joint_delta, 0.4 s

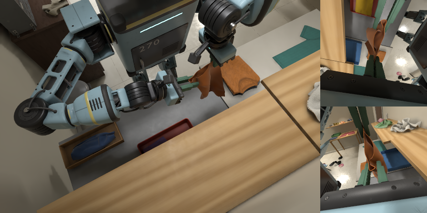R joints 105 52 -90 132 109 -20 -17, 351 -4 433, 9 95 -32, 100 -9 1, 18. L joints 139 19 -94 101 125 -102 -9, 352 70 499, 0 18 -98, -100 0 0, 3. Torso joints 499. Base. Camera 610 -234 1045, -35 13 -93, 47 88 -6

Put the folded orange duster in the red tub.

R498494504497505497496494 L500500500500500500500501 B500500500
